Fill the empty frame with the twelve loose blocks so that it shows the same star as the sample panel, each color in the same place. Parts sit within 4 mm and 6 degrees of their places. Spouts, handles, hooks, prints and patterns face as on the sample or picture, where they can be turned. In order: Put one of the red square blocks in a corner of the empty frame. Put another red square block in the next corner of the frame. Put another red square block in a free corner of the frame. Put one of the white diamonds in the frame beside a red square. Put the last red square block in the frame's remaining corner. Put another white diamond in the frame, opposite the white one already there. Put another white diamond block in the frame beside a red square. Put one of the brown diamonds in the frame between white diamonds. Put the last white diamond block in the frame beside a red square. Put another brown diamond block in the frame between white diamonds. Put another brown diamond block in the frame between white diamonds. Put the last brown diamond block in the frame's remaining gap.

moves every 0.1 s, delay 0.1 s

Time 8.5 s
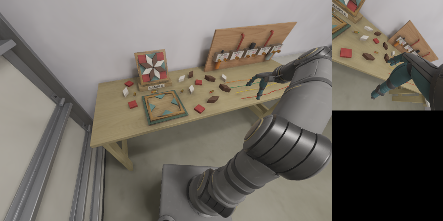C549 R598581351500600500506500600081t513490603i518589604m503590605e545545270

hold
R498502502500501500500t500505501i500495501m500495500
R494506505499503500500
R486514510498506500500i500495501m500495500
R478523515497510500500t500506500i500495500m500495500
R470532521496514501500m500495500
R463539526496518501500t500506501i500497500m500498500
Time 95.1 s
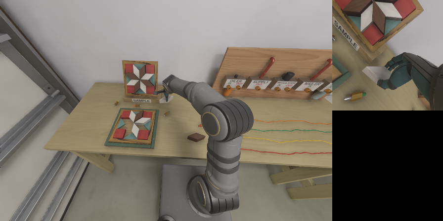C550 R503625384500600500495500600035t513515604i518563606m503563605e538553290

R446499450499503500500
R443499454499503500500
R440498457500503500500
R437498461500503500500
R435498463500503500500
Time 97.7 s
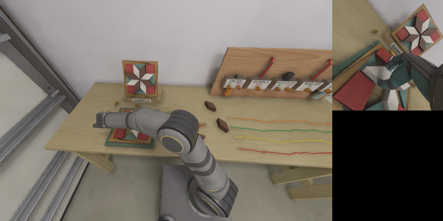C550 R444637344501600502507498600035t513515604i518563606m503563605e512562289

R498506499
Rt500514498
hold
hold
hold
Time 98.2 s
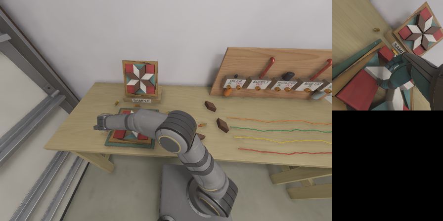C550 R443640344501600502507498600035t512515604i518562606m503563605e511563289

R501500501t500507499i500495499m500497499
R501501501t501500500i500501500m500499500
Rt500499500m500501500
Rt500499500i500502500m500502500
Rt500498500i500502500m500503500
R501499500t500499500i500501500m500501500
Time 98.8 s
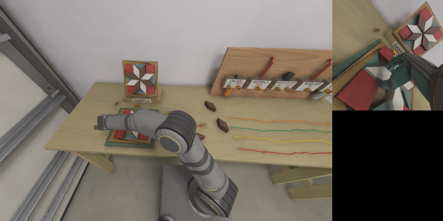C550 R443640344501600502507498600039t512513604i518564606m503565605e511563289

R501494500t500494500i500506500m500505500
R503488500500501500500t500492500i500506500m500505500
R511478503500502500500t500494500m500505500
R522472507500503500500t501498500
R539473513500505500500t501501500
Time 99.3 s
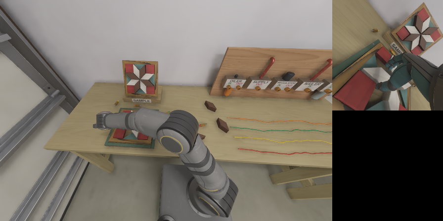C550 R444636344501600502508498600052t512506604i518571606m503571605e512562288

R554478518500506500500
R564486521500507500500t500501500
R569492523500507500500
R570496523499507500500
R570498523499507500500
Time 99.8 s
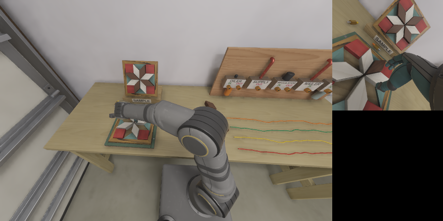C550 R466629352501600502516498599051t513507604i518571606m503571605e524554284

R570498522499507500500
R570498522500507500500
R570498522500507500500
R570499523500507500500
R570499523499507500500
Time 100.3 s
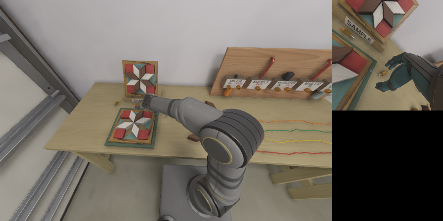C550 R492628360500600502525498597051t513507604i518571606m503571605e534550278

R570499523499507500500
R570498522500507500500
R570498522500507500500
R570498522500507500500
R569499523500507500500
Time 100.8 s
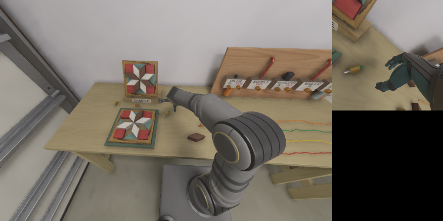C550 R523628370500600501535499594051t513507604i518571606m503571605e540548277

R569499523500507500500
R569499523500507500500
R570498522500507500500
R570499522500507500500
R570499522500507500500
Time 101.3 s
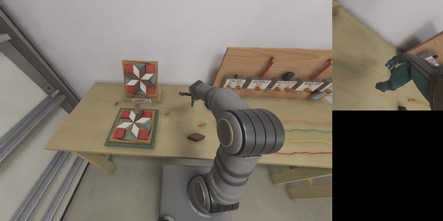C550 R551627379500600500544500590051t513507604i518571606m503571605e543550281

R569501522500507500500
R565505521500507500500
R558510519500506500500
R543515514500505500500
R528518509
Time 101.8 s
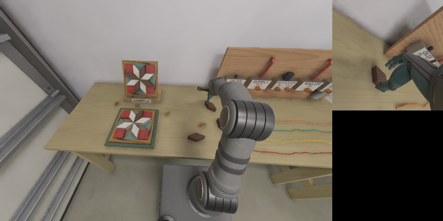C550 R577629387500600500552501585051t513507604i518571606m503571605e549554291

R514515504501502499500
R506511502
R501506501
R500503500500500500500
hold
